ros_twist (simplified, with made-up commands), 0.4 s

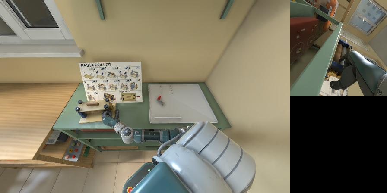R 523 -83 52, 88 -45 -16, 47 87 11, 50, tips 15 2 124, 15 92 125, 6 44 74, -10 40 66, -21 39 59. Base. Head -39 50. Camera 112 -51 619, 50 -40 -77, -63 -78 0

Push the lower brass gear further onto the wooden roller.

twist: {linear: {x: 0.036, y: 0.026, z: 0.006}, angular: {x: 0.00, y: 0.00, z: 0.15}}
gripper: {position: 0.051}
thumb: {thumb_x: 0.000, thumb_y: 0.000, thumb_z: 0.000}
index: {index_x: 0.000, index_y: 0.000, index_z: 0.000}
middle: {middle_x: 0.000, middle_y: 0.000, middle_z: 0.000}
ring: {ring_x: 0.000, ring_y: 0.000, ring_z: 0.000}
little: {little_x: 0.000, little_y: 0.000, little_z: 0.000}
cmd_vel: {linear: {x: 0.000, y: 0.000}, angular: {z: 0.000}}
head: {pan: 0.00, tilt: 0.00}
